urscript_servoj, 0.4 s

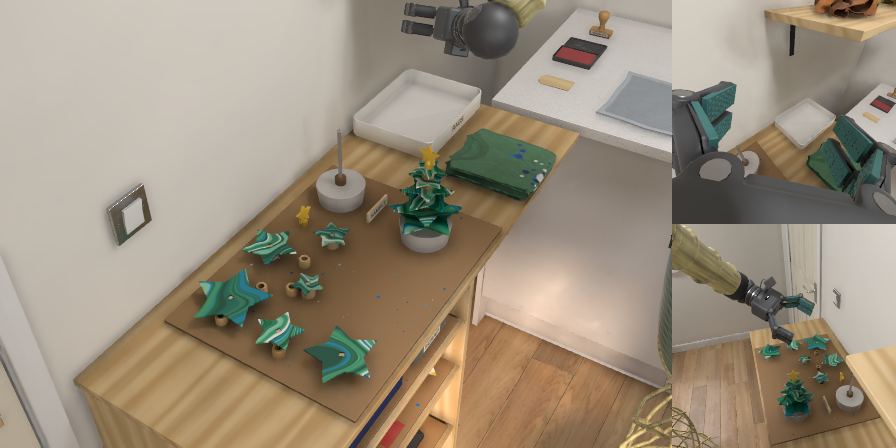R joints 146 20 41 125 68 88 149, 711 -173 474, 71 -60 -38, -70 -66 -26, 106. Torso joints 804. Camera 98 1034 1151, 44 -62 -65, -83 -56 -3
servoj([2.5540, 0.3465, 0.7226, 2.1882, 1.1948, 1.5344, 2.6023])
rq_move(14)
set_torso([0.804])

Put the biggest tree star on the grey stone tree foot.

servoj([2.4834, 0.3813, 0.7268, 2.1699, 0.9959, 1.3044, 2.4596])
